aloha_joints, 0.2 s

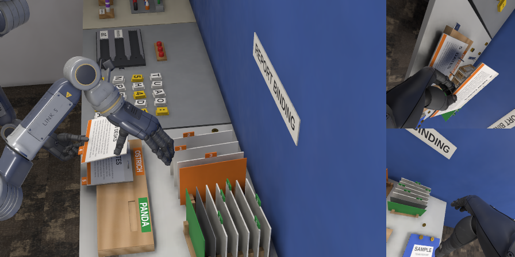R joints 43 72 -57 101 49 -97 39, 539 -203 1318, 0 0 -100, 100 0 0, 96, tips 15 -12 123, 21 106 124, 4 106 125, -13 107 122, -28 104 102. L joints -26 -49 -2 80 38 49 145, 251 239 997, 93 -15 34, -37 -21 91, 0, tips 15 -40 124, 23 -55 125, 5 -53 124, -10 -43 56, -22 -41 51. Torso joints 833. Base. Camera 779 -1235 2135, -10 81 -58, 99 12 0
[-0.459, -0.856, -0.033, 1.400, 0.658, 0.848, 2.526, 0.00, 0.015, -0.040, 0.124, 0.023, -0.055, 0.125, 0.005, -0.053, 0.124, -0.010, -0.043, 0.056, -0.022, -0.041, 0.051, 0.745, 1.263, -0.996, 1.760, 0.855, -1.695, 0.672, 1.00, 0.015, -0.012, 0.123, 0.021, 0.106, 0.124, 0.004, 0.106, 0.125, -0.013, 0.107, 0.122, -0.028, 0.104, 0.102, 0.833, 0.000, 0.000, 0.000]

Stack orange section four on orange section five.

[-0.481, -0.956, 0.008, 1.571, 0.765, 0.556, 2.561, 0.00, 0.015, -0.063, 0.114, 0.021, -0.044, 0.121, 0.005, -0.042, 0.119, -0.010, -0.043, 0.056, -0.021, -0.041, 0.051, 0.745, 1.263, -0.996, 1.759, 0.855, -1.695, 0.672, 1.00, 0.015, -0.012, 0.123, 0.021, 0.106, 0.124, 0.004, 0.106, 0.125, -0.013, 0.107, 0.122, -0.028, 0.104, 0.102, 0.833, 0.000, 0.000, 0.000]
